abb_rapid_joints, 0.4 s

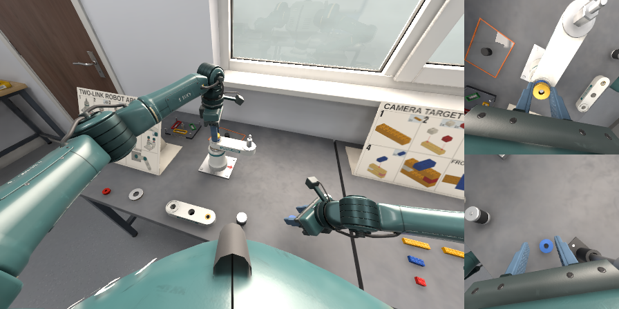R joints 61 71 -100 135 -146 49 44, 340 -199 47, 39 28 -88, 61 -79 2, 51. L joints 80 7 -72 51 -108 97 -53, 590 61 175, 0 0 -100, -100 9 0, 31. Torso joints 402. Base. Head 0 45. Camera 110 0 552, 71 0 -71, 0 -100 0
T_ROB_R: MoveAbsJ [60.9,71.4,-100.3,135.1,-146.0,49.2,43.7], vmax, fine, tool0;
T_ROB_R: g_MoveTo 50.5;
T_ROB_L: MoveAbsJ [80.4,6.7,-71.7,51.4,-108.2,97.5,-52.9], vmax, fine, tool0;
T_ROB_L: g_MoveTo 30.7;
Set_torso [402.2];
Set_base [0.0,0.0,0.0];
Set_head [0.1,45.1];

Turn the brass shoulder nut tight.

T_ROB_L: MoveAbsJ [80.5,6.6,-71.8,51.0,-108.2,97.4,-53.9], vmax, fine, tool0;
T_ROB_L: g_MoveTo 47.7;
Set_base [-0.1,0.1,0.0];
